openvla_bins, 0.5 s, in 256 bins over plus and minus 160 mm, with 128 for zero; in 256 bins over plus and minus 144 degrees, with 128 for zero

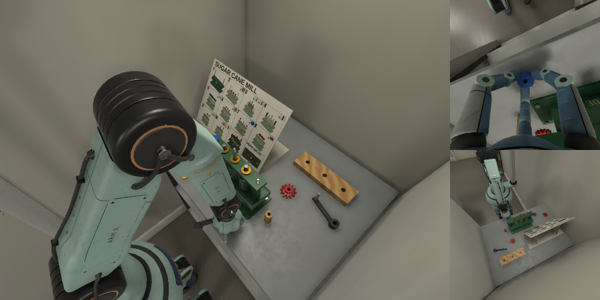R 14 268 789, 8 57 82, 24 -80 54, 23, tips 0 -18 146, 18 10 146, -17 10 146. Base. Camera 1659, -7 -57 -82

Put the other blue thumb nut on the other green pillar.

127 78 64 126 113 107 14 128 128 128 128 128 128 128 128 128 128 128 128
